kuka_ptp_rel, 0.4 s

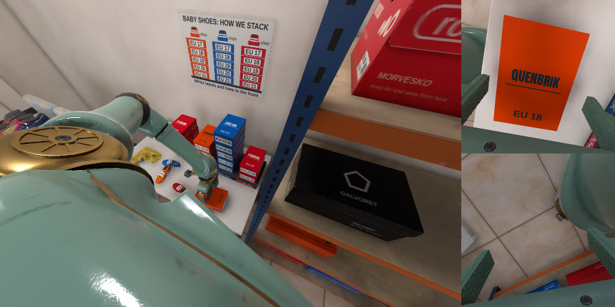R joints -10 19 -46 35 22 -15 35, 26 -310 561, 0 0 -100, 1 100 0, 110. L joints 63 60 -122 102 64 -48 7, 276 345 817, 0 -1 -100, 94 33 0, 110. Torso joints 474. Base. Head 41 50. Camera 86 51 1507, 48 42 -77, 65 -76 0

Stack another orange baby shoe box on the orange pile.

R: PTP_REL {A1 -0.07, A2 -0.01, A3 0.11, A4 0.05, A5 -0.16, A6 0.01, A7 0.05}
L: PTP_REL {A1 -7.08, A2 -6.50, A3 1.16, A4 -11.03, A5 -3.09, A6 7.28, A7 -0.37}
